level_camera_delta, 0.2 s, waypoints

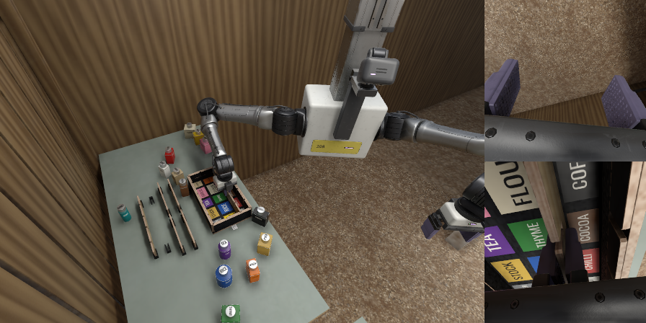R -74 920 747, 1 100 1, 89 -1 47, 6. L 569 627 363, 0 100 0, -100 0 8, 94. Camera 961, 0 70 72, 100 0 0

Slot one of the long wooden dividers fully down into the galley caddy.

R500506500499501501514 L501500500500499500500
